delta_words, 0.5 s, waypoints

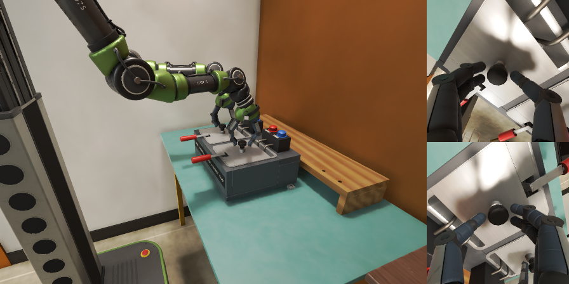R 103 373 787, -11 99 1, -99 -12 9, 39, tips 0 -28 146, 12 28 147, -12 27 147. L 33 373 974, -10 99 6, 85 12 -52, 39, tips 0 29 146, 12 -28 146, -12 -28 147. Base. Camera 1321, -1 43 90, 100 3 0

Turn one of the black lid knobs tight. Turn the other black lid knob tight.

R right 1 ccw 30 tipright 1 close 27t500512500i500495500m500490500 L right 2 ccw 31 tipright 1 close 27t500488500i500508501m500506500 B500500500
